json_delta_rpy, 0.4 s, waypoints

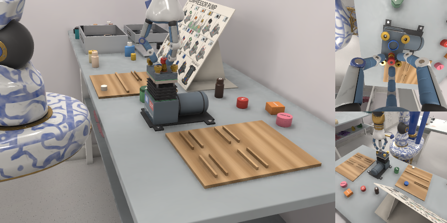R 418 -3 177, 1 -1 -100, 94 -34 1, 31, tips 0 -24 146, 22 11 147, -19 13 147. Base. Camera 167 -825 406, 28 87 -40, 96 -29 3

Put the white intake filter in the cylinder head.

{"arm": {"position": {"x": 0.1, "y": 0.2, "z": 4.8}, "grip": 0.23, "thumb": {"thumb_x": 0.0, "thumb_y": -0.1, "thumb_z": 0.2}, "index": {"index_x": 0.2, "index_y": 1.4, "index_z": 0.1}, "middle": {"middle_x": -2.1, "middle_y": -0.2, "middle_z": 0.4}}, "base": {"forward": 0.0, "left": 0.1, "turn_left": 0.0}}
